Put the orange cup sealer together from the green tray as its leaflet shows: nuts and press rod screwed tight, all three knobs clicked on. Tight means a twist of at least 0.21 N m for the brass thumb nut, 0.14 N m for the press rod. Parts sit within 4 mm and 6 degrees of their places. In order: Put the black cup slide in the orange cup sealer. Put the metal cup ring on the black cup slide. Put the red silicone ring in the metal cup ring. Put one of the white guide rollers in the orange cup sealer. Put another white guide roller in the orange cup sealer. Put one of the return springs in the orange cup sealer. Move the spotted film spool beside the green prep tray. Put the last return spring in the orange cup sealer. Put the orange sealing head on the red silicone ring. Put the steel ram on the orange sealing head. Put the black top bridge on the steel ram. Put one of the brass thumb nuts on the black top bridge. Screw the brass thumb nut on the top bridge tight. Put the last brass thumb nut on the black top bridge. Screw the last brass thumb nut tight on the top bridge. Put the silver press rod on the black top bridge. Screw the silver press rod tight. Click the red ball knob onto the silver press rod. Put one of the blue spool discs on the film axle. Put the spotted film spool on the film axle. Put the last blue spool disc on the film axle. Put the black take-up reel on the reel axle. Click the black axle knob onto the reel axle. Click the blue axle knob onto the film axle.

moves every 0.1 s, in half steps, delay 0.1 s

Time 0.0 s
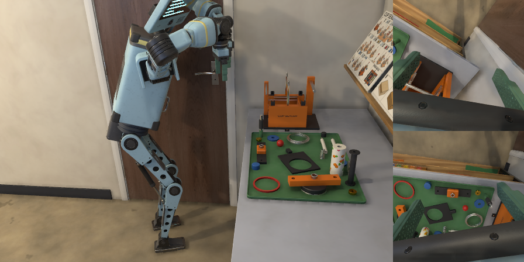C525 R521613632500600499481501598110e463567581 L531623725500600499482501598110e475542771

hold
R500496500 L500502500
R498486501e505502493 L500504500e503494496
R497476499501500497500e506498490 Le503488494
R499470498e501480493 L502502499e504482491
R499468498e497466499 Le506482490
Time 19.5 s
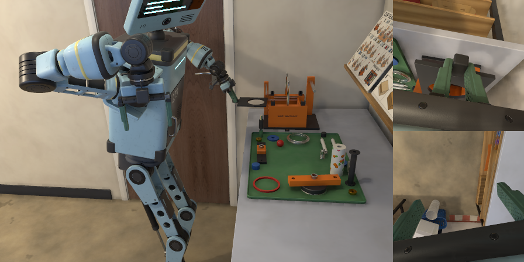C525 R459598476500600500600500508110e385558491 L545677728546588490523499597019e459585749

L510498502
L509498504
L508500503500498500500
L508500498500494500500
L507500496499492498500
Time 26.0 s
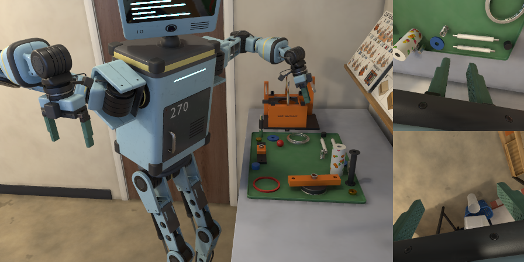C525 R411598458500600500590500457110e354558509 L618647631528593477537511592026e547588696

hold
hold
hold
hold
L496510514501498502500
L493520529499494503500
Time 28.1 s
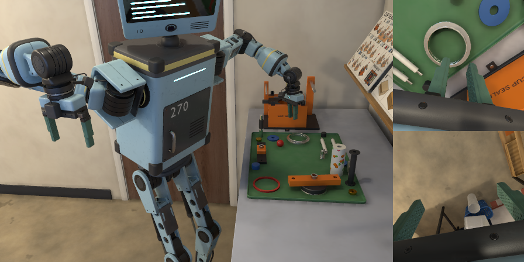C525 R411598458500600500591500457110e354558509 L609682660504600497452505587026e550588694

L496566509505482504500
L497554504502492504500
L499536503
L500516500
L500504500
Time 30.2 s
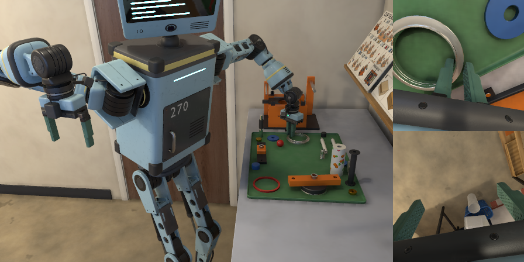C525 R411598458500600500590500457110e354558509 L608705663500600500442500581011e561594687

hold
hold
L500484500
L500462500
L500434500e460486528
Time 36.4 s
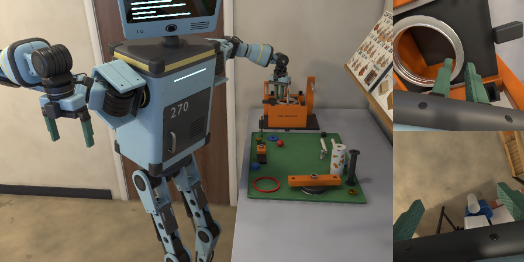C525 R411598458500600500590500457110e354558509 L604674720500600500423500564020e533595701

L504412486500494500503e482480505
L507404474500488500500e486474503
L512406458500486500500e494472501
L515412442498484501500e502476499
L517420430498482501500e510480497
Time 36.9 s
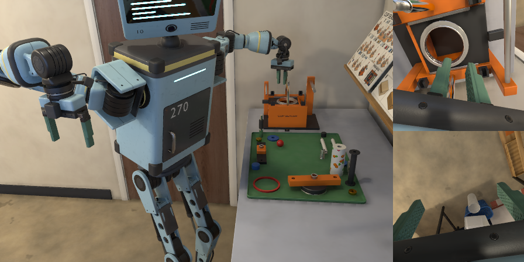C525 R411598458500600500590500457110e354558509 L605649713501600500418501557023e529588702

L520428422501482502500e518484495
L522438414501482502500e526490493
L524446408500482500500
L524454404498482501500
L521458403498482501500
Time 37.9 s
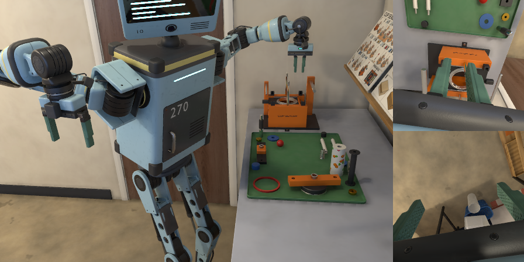C525 R411598458500600500590500457110e354558509 L614621662500600500404500526023e546584696

L493476395498482501500e550512474
L485480395500482500500
L480486393500482500500
L474496394500482500500
L468496397500482500500
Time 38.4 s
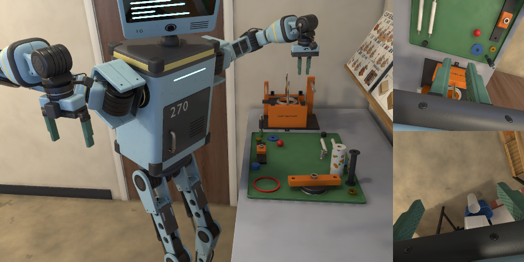C525 R411598458500600500591500457110e354558509 L610615630500600500400500508023e563587685

L463500400498482501500
L458506402498482501500
L452512403500482500500
L448514405500482500500
L445518409498482501500
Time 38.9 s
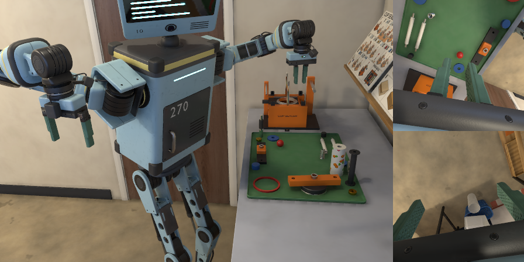C525 R411598458500600500590500457110e354558509 L599617606500600500400500493023e574590675

L440522412498482501500
L437526415500482500500
L435528419500482500500e538510430
L431530421500482500500e536508427
L429532425498482501500e532512422
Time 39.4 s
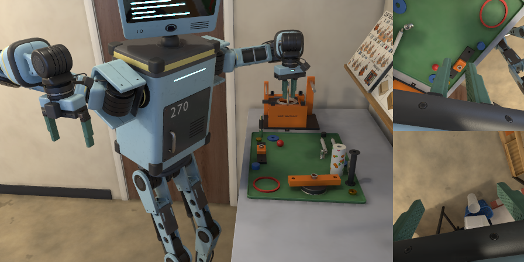C525 R411598458500600500590500457110e354558509 L582624583500600500403500476023e585594657

L428536427498482501500e527504423
L430540431500482500500e522502418
L432546432500482500500e518516414
L434554435498482501500e513528412
L439564440498482501500e506536418
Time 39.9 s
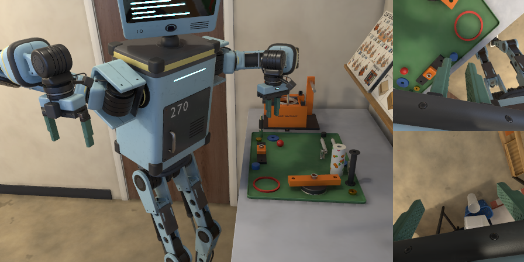C525 R411598458500600500590500457110e354558509 L563635563500600500409500460023e592597634

L444574446500482500500e498544424
L453582453498482501500e492548438
L461592464498484501500
L474600475500486500500
L486604487500490500500
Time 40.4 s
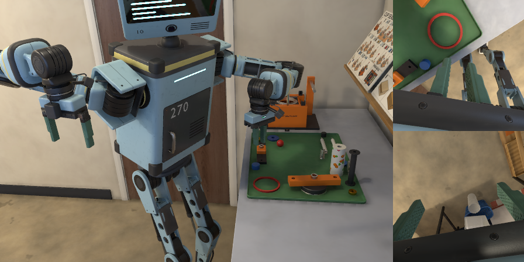C525 R411598458500600500590500457110e354558509 L549660549500600500417500444023e591612613

L495608496498494501500
L497608499
L500604500
L500594500
L500576500
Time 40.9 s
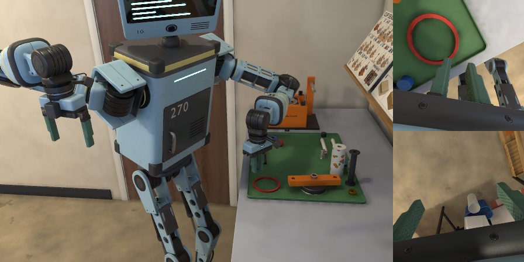C525 R411598458500600500590500457110e354558509 L548687549500600500419500442023e587624615

L500552500
L501528502
L501512502
hold
hold
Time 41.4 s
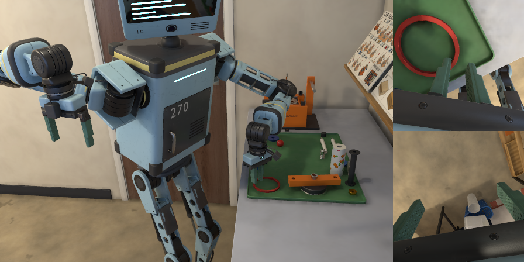C525 R411598458500600500590500457110e354558509 L548697549500600500418500442023e584630616

hold
L501510502
L504524503
L502534504
L501538502
L501532502
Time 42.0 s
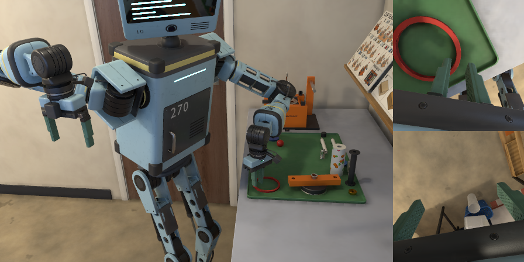C525 R411598458500600500590500457110e354558509 L549701549500600500419500442023e583632617

L500522500
hold
hold
L500500500
L500500500500498500477
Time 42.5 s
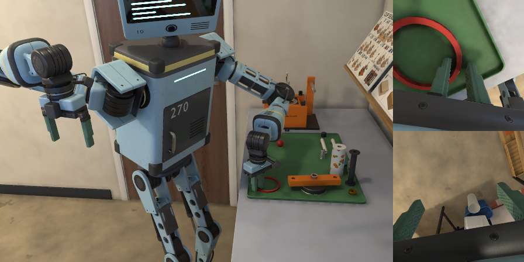C525 R411598458500600500590500457110e354558509 L549706549500600500418500442023e582634617

hold
L500500500
hold
hold
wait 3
L500484500
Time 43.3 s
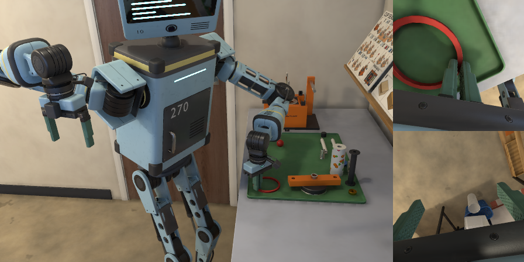C525 R411598458500600500590500457110e354558509 L549706549500600500419500441006e582634617

L504464503
L512440514500494500500
L521424532500488500500
L537428553500480500500
L548442570500474500500
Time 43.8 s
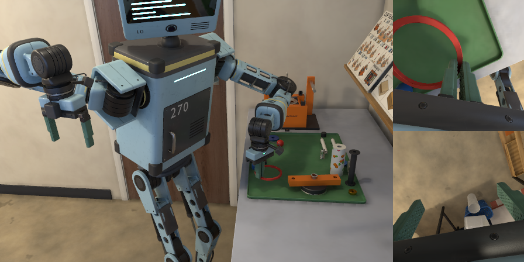C525 R411598458500600500590500457110e354558509 L553690556500600499424500435006e586626626

L554450578501472502500
L556456581501472502500
L554458582502472499500
L553458583502472499500e480440596
L553458583501470502500e473436595
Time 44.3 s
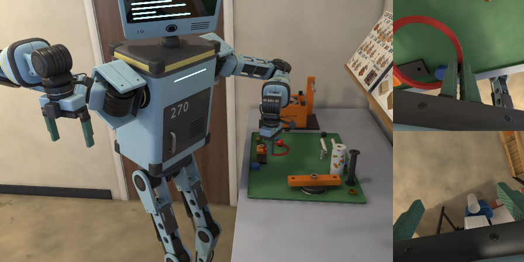C525 R411598458500600500590500457110e354558509 L568678578500600499444500417006e584612653

L553458583501470502500
L552458586500472500500
L553454583499472498500
L549456585500472500500
L547458586503472501500
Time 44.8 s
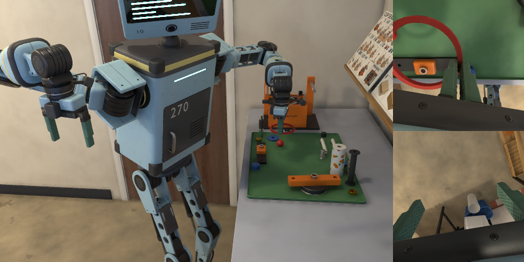C525 R411598458500600500590500457110e354558509 L581667599500600498467498406006e575599673

L547458586503472501500
L547456586500470500500
L547456589500470500500
L545456589500472500500e443474537
L544456588500472500500
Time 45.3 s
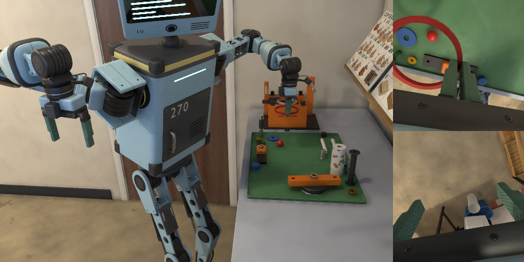C525 R411598458500600500590500457110e354558509 L594655623500600499494499400006e559586689

L542456589502472499500
L540456590503472501500
L539456590501472502500
L537456591500472500500e469492514
L535454592502472499500
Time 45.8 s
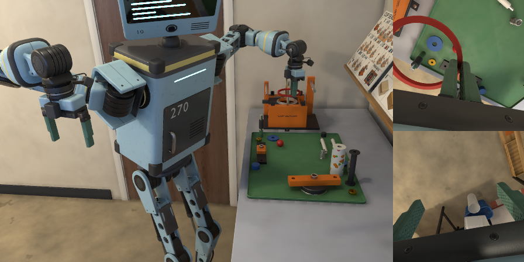C525 R411598458500600500590500457110e354558509 L605642648500600498521498402006e546581695

L534454591502472499500
L532456591501470502500
L531454592500470500500
L528456596502472499500e496500502
L526458597502472499500
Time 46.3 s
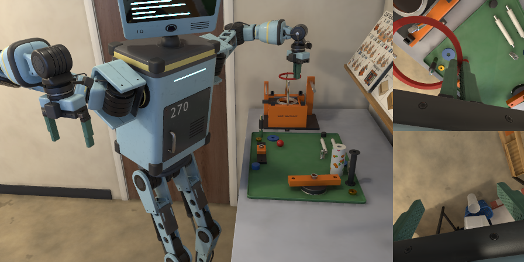C525 R411598458500600500591500457110e354558509 L614630673500600498547498412006e541579697

L526464597500472500500
L526486597503472501500
L525510591503474501500
L520546573502474499500
L514578552502474499500e510518497
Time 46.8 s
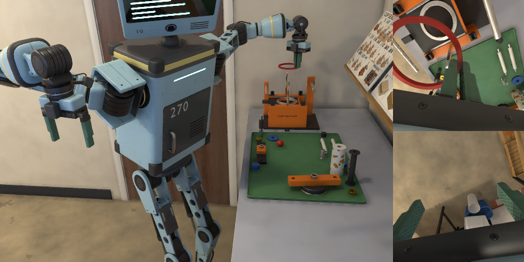C525 R411598458500600500590500457110e354558509 L621626699500600498568498427006e544579696

L508598528502480499500e511524499
L505606509500488500500
L501606502500494500500
L500606500
L499598498
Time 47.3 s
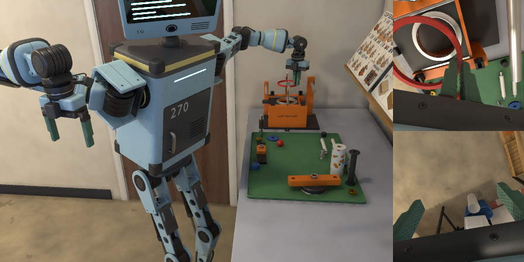C525 R411598458500600500590500457110e354558509 L623656704500600498577499437006e548584695

L499586498
L500564500
L500540500
L500518500
hold
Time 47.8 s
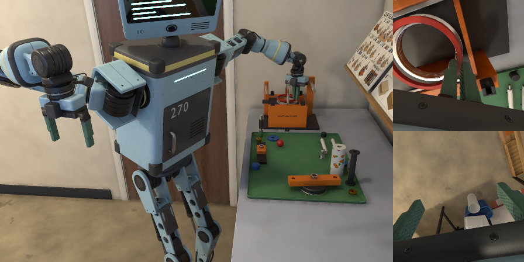C525 R411598458500600500590500457110e354558509 L623672704500600498577499437006e552587693

hold
hold
L500498500496500493500e487502509
L501496502492500489500e475502513
L499500503
L498506501
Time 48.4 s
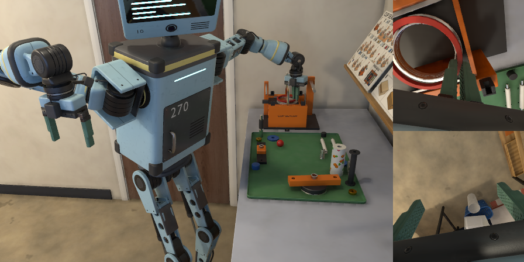C525 R411598458500600500590500457110e354558509 L623671704505600495577493437006e550588694

L504504498
L504502495
L503504496
L500506500503500501500
L500506500504500503500
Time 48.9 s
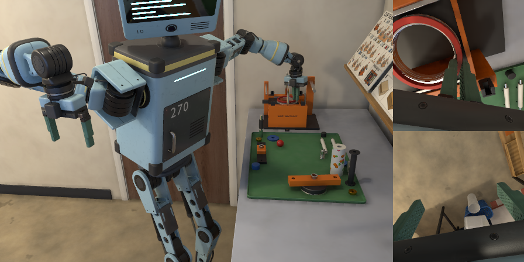C525 R411598458500600500590500457110e354558509 L623672704505600494577493437006e550588694

L500506500503500505500
L500508500505500506500
L500510500506500508500
hold
L500500500500500500500
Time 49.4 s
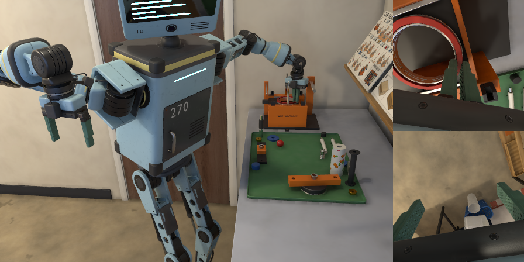C525 R411598458500600500590500457110e354558509 L623675704500600499577499436006e554589692

hold
hold
hold
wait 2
L500500500500500500510
L501500502
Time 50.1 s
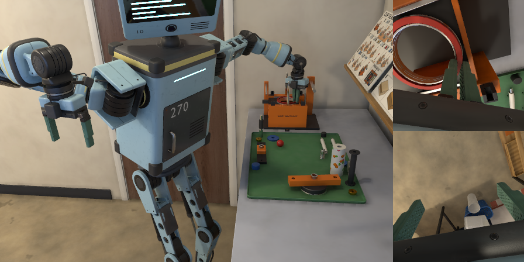C525 R411598458500600500590500457110e354558509 L623675704500600499577499436006e554589692

hold
hold
hold
L500490500
L500474500500500500514
L498448501
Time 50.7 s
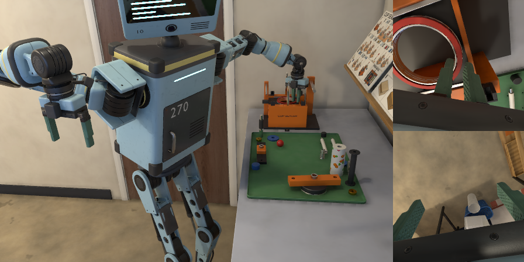C525 R411598458500600500590500457110e354558509 L623673704500600499577499436023e553588693

L500422500
L501404502
L500396500
L501394502e483486507
L501394502e490490503
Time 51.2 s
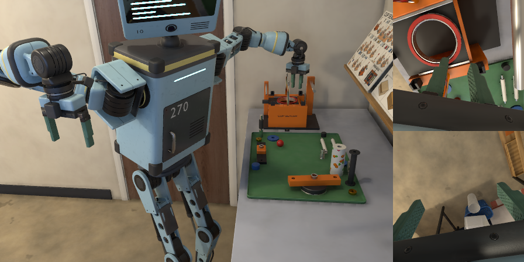C525 R411598458500600500590500457110e354558509 L623649704500600499577499436030e547583695

L501392502500498500500e497488499
L502392499500492500500
L503392492500488500500
L503396485501488502500
L507410471501488502500e524478485
